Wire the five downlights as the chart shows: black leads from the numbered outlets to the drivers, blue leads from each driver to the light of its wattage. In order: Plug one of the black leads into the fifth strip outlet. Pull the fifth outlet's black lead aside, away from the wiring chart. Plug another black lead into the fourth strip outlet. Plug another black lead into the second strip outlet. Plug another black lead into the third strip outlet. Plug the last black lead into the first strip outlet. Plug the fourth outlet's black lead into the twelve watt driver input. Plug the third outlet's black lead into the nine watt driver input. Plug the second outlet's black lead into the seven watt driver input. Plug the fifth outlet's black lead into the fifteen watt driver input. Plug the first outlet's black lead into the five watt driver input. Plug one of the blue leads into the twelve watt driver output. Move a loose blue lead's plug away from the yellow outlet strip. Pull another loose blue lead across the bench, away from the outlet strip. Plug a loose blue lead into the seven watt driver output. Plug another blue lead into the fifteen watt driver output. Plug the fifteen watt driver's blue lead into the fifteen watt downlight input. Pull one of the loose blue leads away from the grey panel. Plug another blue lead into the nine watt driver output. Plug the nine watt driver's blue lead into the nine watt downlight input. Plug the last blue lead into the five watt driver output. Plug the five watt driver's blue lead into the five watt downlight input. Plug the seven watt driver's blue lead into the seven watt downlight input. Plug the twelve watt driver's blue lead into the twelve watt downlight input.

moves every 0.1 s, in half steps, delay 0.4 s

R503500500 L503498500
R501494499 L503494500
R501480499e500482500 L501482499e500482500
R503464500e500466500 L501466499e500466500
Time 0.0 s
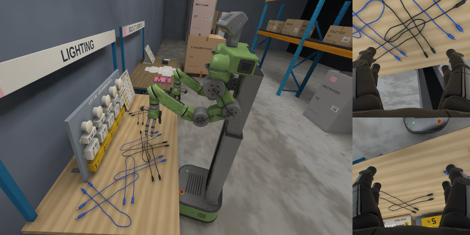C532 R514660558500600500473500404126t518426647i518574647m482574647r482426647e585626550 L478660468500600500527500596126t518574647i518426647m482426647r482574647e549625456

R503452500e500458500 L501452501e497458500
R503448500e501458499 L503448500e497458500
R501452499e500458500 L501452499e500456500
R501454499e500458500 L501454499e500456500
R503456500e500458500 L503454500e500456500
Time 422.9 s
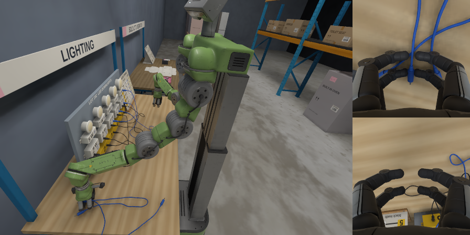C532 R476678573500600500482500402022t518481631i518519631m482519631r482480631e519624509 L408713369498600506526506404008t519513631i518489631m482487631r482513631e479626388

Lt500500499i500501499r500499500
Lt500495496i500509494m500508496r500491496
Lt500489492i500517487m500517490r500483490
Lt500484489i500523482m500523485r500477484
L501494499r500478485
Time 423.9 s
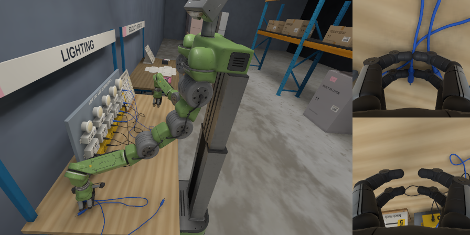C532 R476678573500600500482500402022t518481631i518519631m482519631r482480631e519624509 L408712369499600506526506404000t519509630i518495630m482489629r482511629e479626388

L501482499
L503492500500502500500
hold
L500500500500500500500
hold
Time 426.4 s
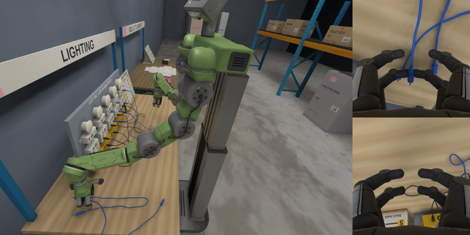C532 R476678573500600500482500402022t518481631i518519631m482519631r482480631e519624509 L408705369498600506525506403045t518539642i518478640m482489629r482511629e481625388

L521458500497502500500
L534436502494506500500
L543422509494508497500
L550416519494508497500
L551418529496510498500
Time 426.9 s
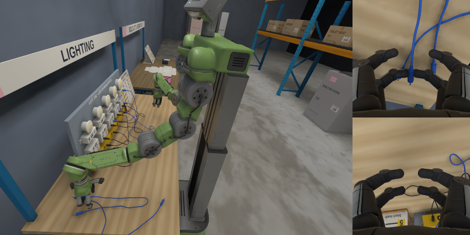C532 R476678573500600500482500402022t518481631i518519631m482519631r482480631e519624509 L410701369498600505525505403055t518539642i518468642m482489629r482511629e484625389

L549426542497510497500
L547434552500510497500e539492522
L545442564500510497500
L542450573501512499500
L536462581501510501500
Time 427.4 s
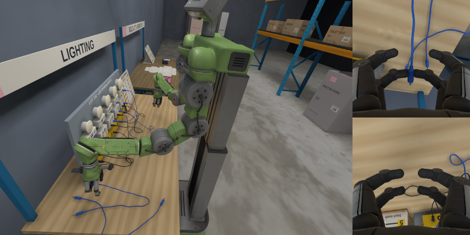C532 R476678573500600500482500402022t518481631i518519631m482519631r482480631e519624509 L421681374498600500517500402055t518539642i518468642m482489629r482511629e495625394

L530474589501510501500
L523486596501508504500
L514496598501508504500
L505504598503508506500
L497512595501506507500
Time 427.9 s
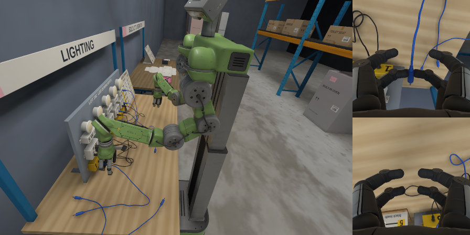C532 R476678573500600500482500402022t518481631i518519631m482519631r482480631e519624509 L432668393497600499508500400055t518539642i518468642m482489629r482511629e508622400

L477524581501504507500
L452536563502502509500
L443538538502500509500
L447534516503498506500
L460524504501498504500
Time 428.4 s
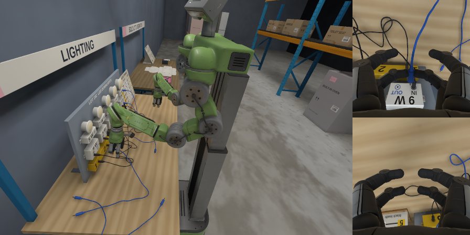C532 R476678573500600500482500402022t518481631i518519631m482519631r482480631e519624509 L433669419491600499502499400055t518539642i518468642m482489629r482511629e513622404

L476516500
L490506498
L499502499
hold
L501498499
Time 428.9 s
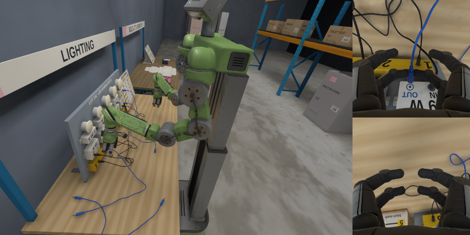C532 R476678573500600500482500402022t518481631i518519631m482519631r482480631e519624509 L419678427487599499502500400055t518539642i518468642m482489629r482511629e502625408

hold
hold
hold
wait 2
L500500497
L494500497500498500500
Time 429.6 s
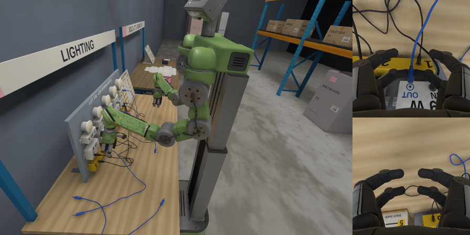C532 R476678573500600500482500402022t518481631i518519631m482519631r482480631e519624509 L418678427486599500502500400055t518539642i518468642m482489629r482511629e501625408

L490500498
L492500500
L494500500
L496498498
L494496497
L496492498
L496490498
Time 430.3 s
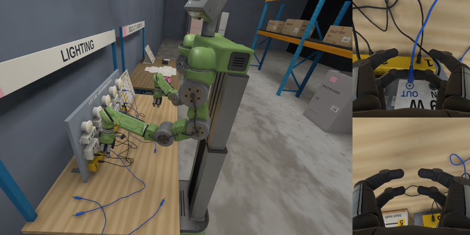C532 R476678573500600500482500402022t518481631i518519631m482519631r482480631e519624509 L416678427486599499503500400055t519539642i518468642m482489629r482511629e500625408

L493490498
L490490498
L490492498
L487494498
L487494498
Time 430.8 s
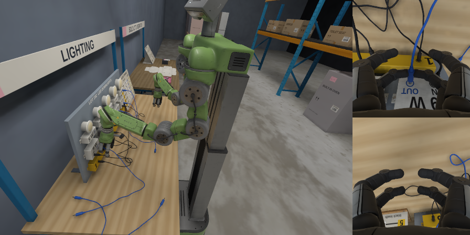C532 R476678573500600500482500402022t518481631i518519631m482519631r482480631e519624509 L415678427486599499503500400055t519539642i518468642m482489629r482511629e498624409

L485492498
L482490498
L479490498
L476490497
L479490498
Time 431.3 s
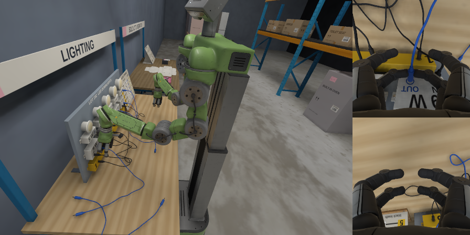C532 R476678573500600500482500402022t518481631i518519631m482519631r482480631e519624509 L414677427487599499503500400054t519538642i518468642m482489629r482511629e496624409

L486490497
L490492498
L494494497
L497494497
L500496497
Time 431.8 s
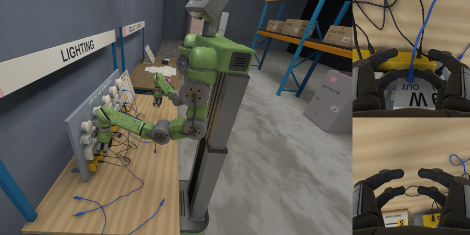C532 R476678573500600500482500402022t518481631i518519631m482519631r482480631e519624509 L412677427487599499504500400054t519538642i518468642m482489630r482511629e495623409

L503496497
hold
hold
hold
L503498497t499491489i500496494m500500501r500501501
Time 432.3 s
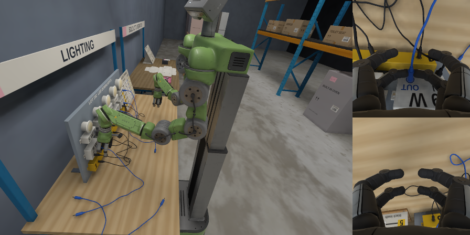C532 R476678573500600500482500402022t518481631i518519631m482519631r482480631e519624509 L413677427486599499504500400054t519538642i518468642m482489630r482511629e496623409

L502500496500500500500t499485488i500501488
Lt500485490i500504490
L501500499i500508494m500501500
L501500499500500500500t500494499i500509498
Lt500495499i500511499
Li500506500
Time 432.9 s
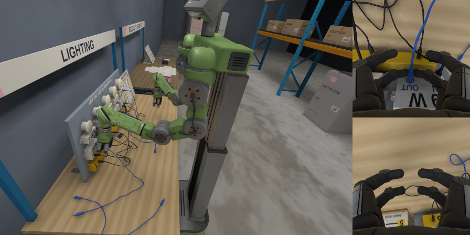C532 R476678573500600500482500402022t518481631i518519631m482519631r482480631e519624509 L413677427486599499504500400046t518530634i518468637m482487631r482512631e496623409

Lt500497500i500505500
L503494497i500503500m500496499r500505500
L509486498t500498500m500495499r500506500
L527480500m500495499
L550478498500502497500m500498500r500502500
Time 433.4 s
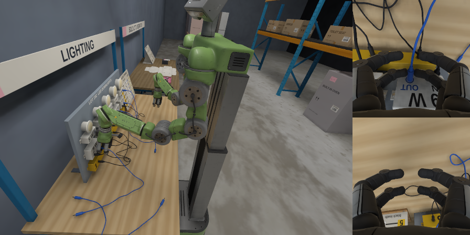C532 R476678573500600500482500402022t518481631i518519631m482519631r482480631e519624509 L413677427486599499504500400023t519519631i518480631m482487631r482513631e496623409

L574472489500504494500e552504488
L587468477500504492500
L575474448502500490500m500501500
L549482420501494489500
L523494403499492490500
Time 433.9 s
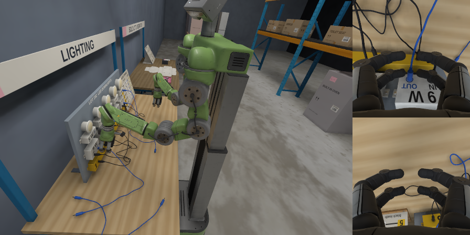C532 R476678573500600500482500402022t518481631i518519631m482519631r482480631e519624509 L418673426487599499504500400018t519517631i518483631m482482630r482518631e501623408

L502502395500490492500
L491506392500488492500
L488510395499488493500
L482518397499488496500
L475526401499488496500
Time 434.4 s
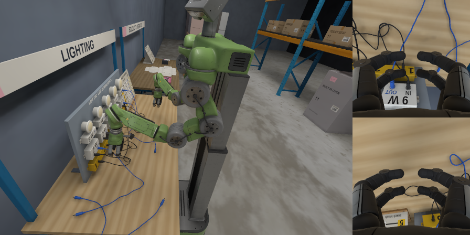C532 R476678573500600500482500402022t518481631i518519631m482519631r482480631e519624509 L434668408494600500506501400018t519517631i518483631m482483630r482518631e512622403

L465536408499488499500
L457544415497486500500
L456552419497486500500
L454556423499486501500
L455564433497486503500
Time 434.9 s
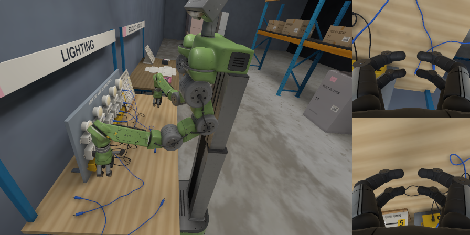C532 R476678573500600500482500402022t518481631i518519631m482519631r482480631e519624509 L430672383500600501516501401018t519517631i518483631m482483630r482518631e504622398

L460572444497488503500
L468574462498490504500
L476568473498492504500
L485552487
L492532494497498503500
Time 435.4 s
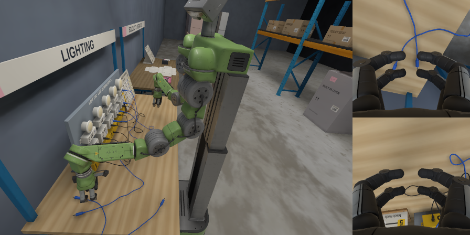C532 R476678573500600500482500402022t518481631i518519631m482519631r482480631e519624509 L417687362501600501529501404018t519517631i518483631m482483630r482518631e489623389

L499516499
L500504500
hold
hold
hold
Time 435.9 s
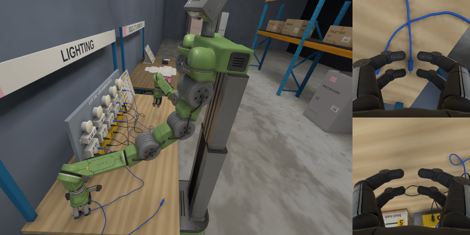C532 R476678573500600500482500402022t518481631i518519631m482519631r482480631e519624509 L411703355501600501535500406018t519517631i518483631m482483630r482518631e480624384

hold
L501498501
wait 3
L501508501t500502500i500498500m500498500r500501500
L501518501
L500526500
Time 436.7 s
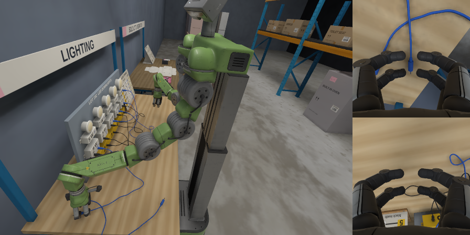C532 R476678573500600500482500402022t518481631i518519631m482519631r482480631e519624509 L411704355500600500535500406018t519517631i518483631m482483630r482518631e480624384

L500528500
L503526500
L503520500
L503516500
L500512500
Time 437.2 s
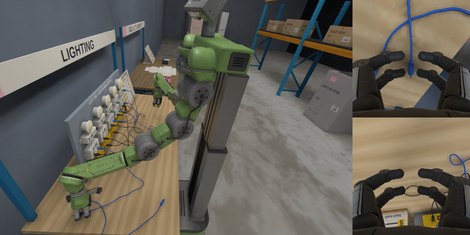C532 R476678573500600500482500402022t518481631i518519631m482519631r482480631e519624509 L411708355500600500535500406022t519519631i518481631m482481630r482519631e479624384

hold
hold
L504502502t500497500i500503500m500502500r500498500
Lt500494500i500505500m500505500r500495500
hold
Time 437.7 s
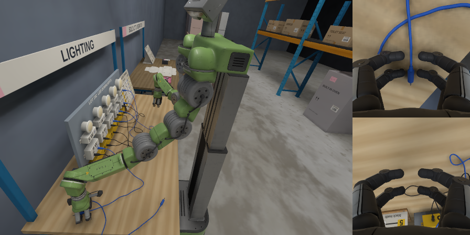C532 R476678573500600500482500402022t518481631i518519631m482519631r482480631e519624509 L410713355500600500535500406021t519519630i518481630m482481630r482518630e478624383

Li500505500m500504500r500495500
Lt500498500i500505500m500504500r500495500
Lt500498500m500504500
Lt500497500i500504500m500500501r500501500
Lt500497500i500504500m500499500r500501500
Lt500496500i500505500
